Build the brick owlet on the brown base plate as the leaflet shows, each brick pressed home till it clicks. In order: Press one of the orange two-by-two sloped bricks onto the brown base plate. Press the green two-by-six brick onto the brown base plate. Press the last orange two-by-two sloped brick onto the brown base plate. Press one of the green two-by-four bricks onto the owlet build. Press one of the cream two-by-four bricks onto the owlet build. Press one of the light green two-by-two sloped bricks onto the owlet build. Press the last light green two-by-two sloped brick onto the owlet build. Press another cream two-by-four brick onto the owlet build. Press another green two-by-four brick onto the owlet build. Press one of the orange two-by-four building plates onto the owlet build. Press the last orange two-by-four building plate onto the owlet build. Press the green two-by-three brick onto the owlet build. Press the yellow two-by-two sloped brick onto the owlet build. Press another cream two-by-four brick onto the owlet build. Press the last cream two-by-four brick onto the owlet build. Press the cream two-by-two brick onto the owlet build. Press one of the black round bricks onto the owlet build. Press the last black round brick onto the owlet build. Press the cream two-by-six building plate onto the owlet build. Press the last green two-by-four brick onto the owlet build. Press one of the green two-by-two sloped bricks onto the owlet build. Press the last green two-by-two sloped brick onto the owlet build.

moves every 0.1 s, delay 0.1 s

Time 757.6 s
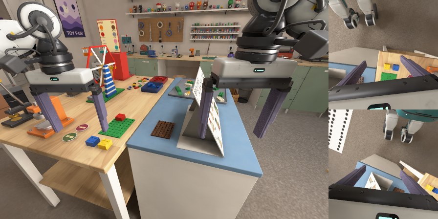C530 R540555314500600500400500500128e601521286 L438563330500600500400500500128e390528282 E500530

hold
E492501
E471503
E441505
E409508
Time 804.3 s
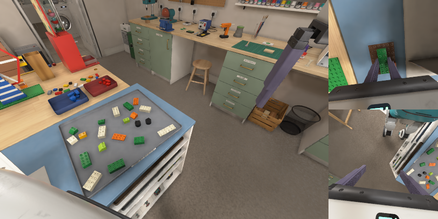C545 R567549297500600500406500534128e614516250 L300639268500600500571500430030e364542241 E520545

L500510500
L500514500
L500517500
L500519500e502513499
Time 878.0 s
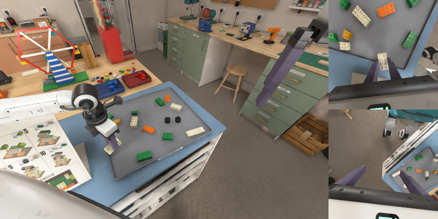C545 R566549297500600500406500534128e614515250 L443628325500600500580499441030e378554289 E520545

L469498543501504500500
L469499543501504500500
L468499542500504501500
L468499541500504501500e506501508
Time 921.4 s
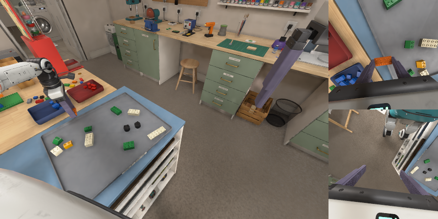C545 R566550298500600500406500534128e613516253 L376631374500600500552500415063e384546299 E520545

L501499500 B500500528
L502499501 B500500513
R502500499
L502500501
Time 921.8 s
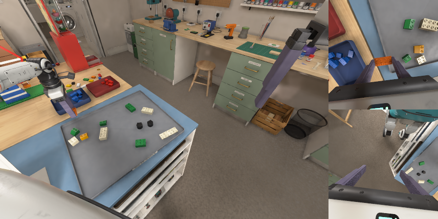C545 R566550298500600500406500534128e614516250 L376631374500600500552500415063e386546301 E520545

hold
hold
L496500495
L492499488500499500500
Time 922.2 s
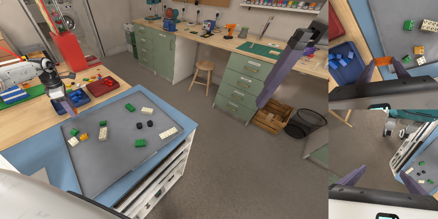C545 R567550297500600500406500534128e614516250 L377631374500600500552500415063e387546302 E520545

L484497478
L477496469500498500500
L472495461500498499500
L469495457499498499500
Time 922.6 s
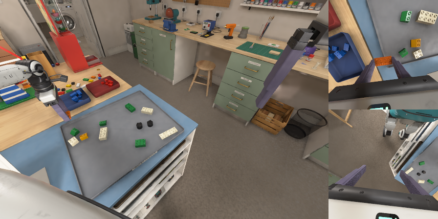C545 R567550297500600500406500534128e614516250 L371630367499600500553501415063e378544292 E520545

L468495456499497499500
L468495457499497500500
L468495457500498500500
L469495456500498500500
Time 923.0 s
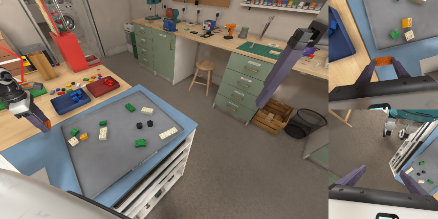C545 R567550297500600500406500534128e614516250 L356627346500600500557500418063e369539275 E520545

L468495456499497500500e491492464
L468495456499497499500e494493466
L469495457500498499500e495494468
L468495456499498500500e498493468
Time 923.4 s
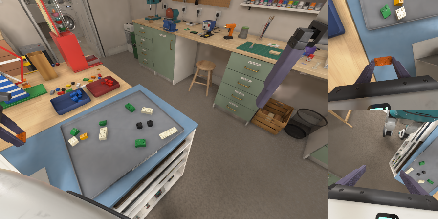C545 R567549297500600500406500534128e614516250 L342625327500600500560500420063e364535259 E520545

L468495456499497500500e499494472
L468495456499497500500e500495474
L468495457500497500500e501498474
L467496457
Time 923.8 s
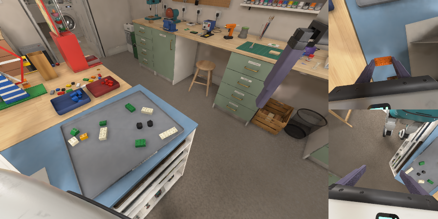C545 R567550297500600500406500534128e614516250 L328623308501600500563500422063e364533246 E520545

L468497457499498501500
L468497456499497501500
L468497456500497500500
L468498457500497500500
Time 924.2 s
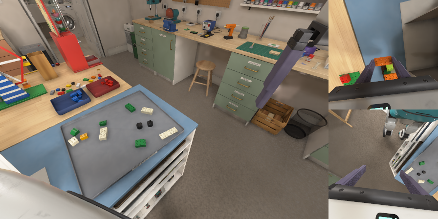C545 R567550297500600500406500534128e614516250 L313621288500600500566500425063e364532237 E520545

L470499459
L473500463499498501500
L479503472
L486506482500499500500
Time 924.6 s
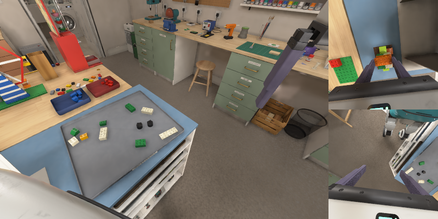C545 R567550297500600500406500534128e614516250 L302621272500600500568500427063e364535235 E520545

L493506491
L497504497
hold
hold
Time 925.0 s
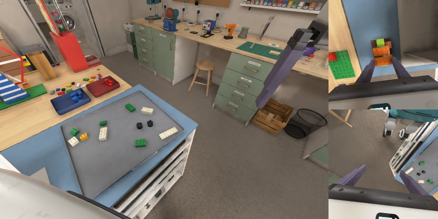C545 R567550297500600500406500534128e614516250 L297623265500600500569500428063e364538237 E520545

hold
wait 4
L500502501
L500504502
L501506502
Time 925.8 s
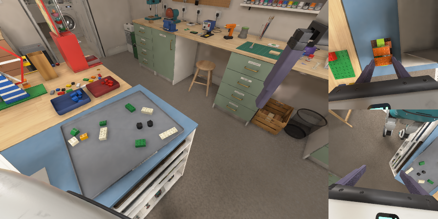C545 R567550297500600500406500534128e614516250 L296623265500600500569500428063e364538238 E520545

L501507501
L500506500
L500504500
L500504500
